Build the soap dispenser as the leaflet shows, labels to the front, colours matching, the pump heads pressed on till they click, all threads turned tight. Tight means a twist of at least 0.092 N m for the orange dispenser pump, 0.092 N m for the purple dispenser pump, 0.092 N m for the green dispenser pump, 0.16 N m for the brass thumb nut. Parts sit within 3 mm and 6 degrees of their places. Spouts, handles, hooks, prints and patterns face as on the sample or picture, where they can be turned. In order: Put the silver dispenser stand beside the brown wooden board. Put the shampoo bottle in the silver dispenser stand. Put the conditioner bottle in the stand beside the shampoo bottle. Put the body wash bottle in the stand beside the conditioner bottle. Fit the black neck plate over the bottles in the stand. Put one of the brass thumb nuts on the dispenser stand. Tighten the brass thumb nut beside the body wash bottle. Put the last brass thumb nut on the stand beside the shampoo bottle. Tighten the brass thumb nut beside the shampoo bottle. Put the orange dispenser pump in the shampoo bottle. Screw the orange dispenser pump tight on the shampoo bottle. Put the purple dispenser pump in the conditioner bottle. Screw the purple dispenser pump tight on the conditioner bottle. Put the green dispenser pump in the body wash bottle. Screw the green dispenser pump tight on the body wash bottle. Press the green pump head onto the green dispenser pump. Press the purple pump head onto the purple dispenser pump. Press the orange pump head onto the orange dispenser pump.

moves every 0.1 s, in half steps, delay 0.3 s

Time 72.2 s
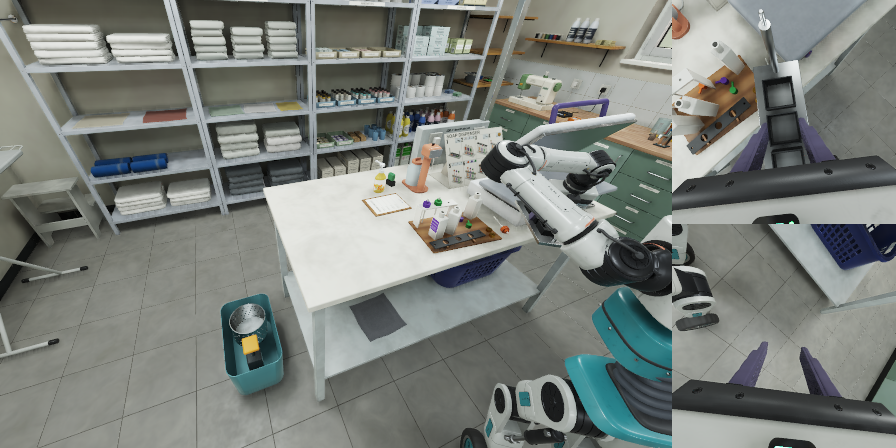C537 R807722391497593537551470580059e791658293 L681643455504594534599501485054e605573413

R502500499 B528501551
L503490496 B526501548
B524501544
B522501540
L502490499 B519501535
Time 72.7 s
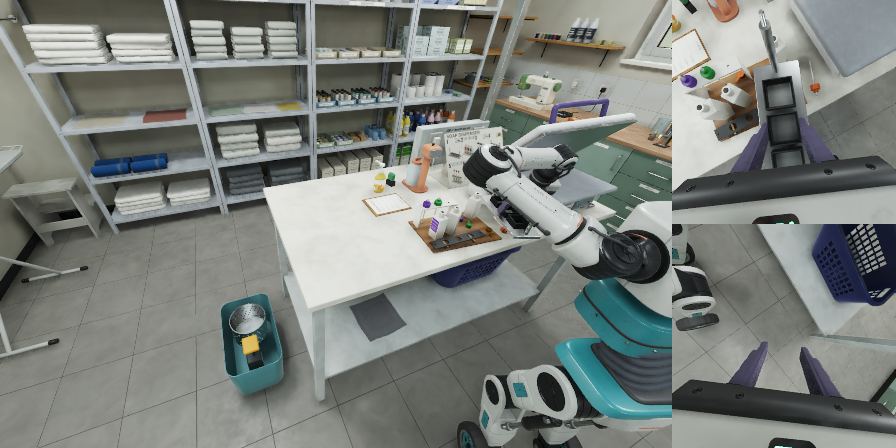C537 R792722430489593535532470590059e799658327 L656642463497594534600501508054e592573406

B517500531
R501498497 B515500527
B512500523
B510500518
R501500497 L504490498 B507500514
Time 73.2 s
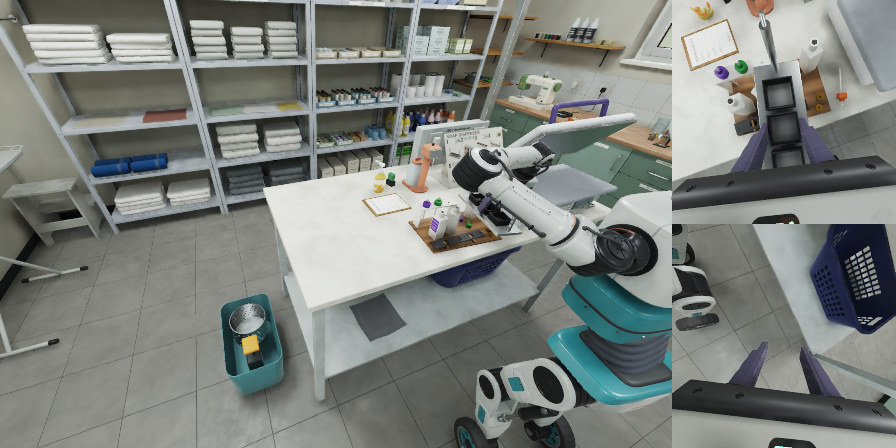C537 R781722449484593534521470593059e800658350 L641642465492594533598501520054e585573401

B505500509
B502500504
R502500499
hold
hold
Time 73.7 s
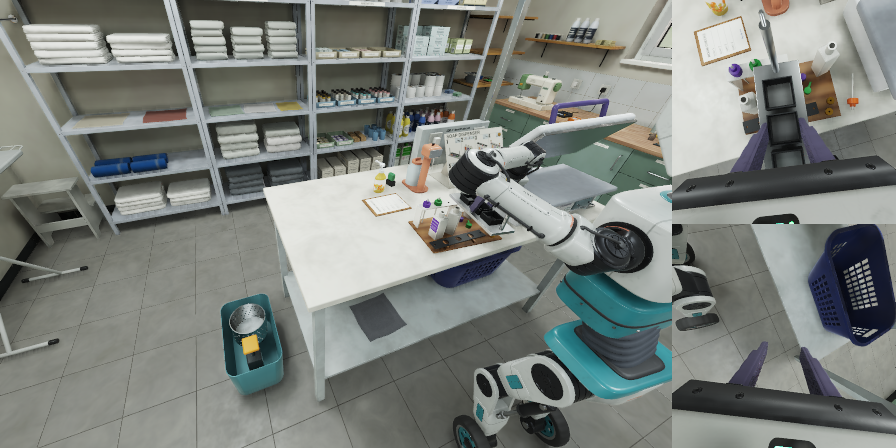C537 R777722454483593533517470594059e800658358 L637642466491594533597501524054e583572399

L501492497
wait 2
L498490496
L486490496500506500500
L468490495500512500500
L446490493503518501500
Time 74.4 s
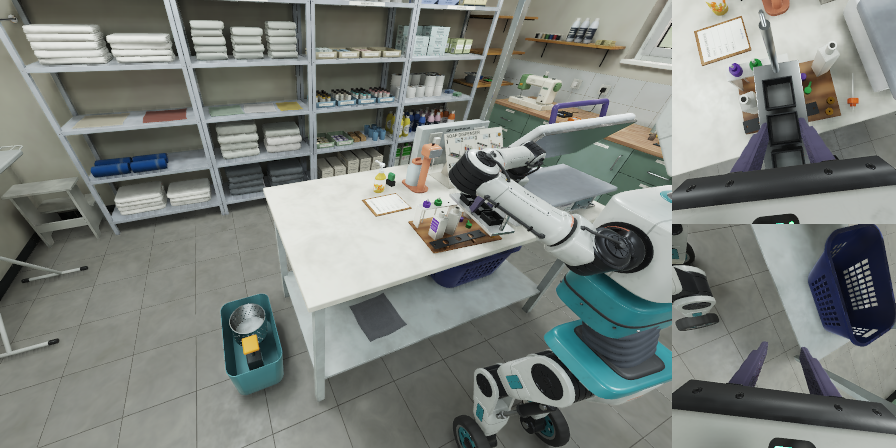C537 R777722454483593533517470594059e800658357 L637643465491594533597501524054e583573398

L432490492503522501500
L424488489500524500500
L419488490500526500500
L417490491501528502500
L419492490501528502500
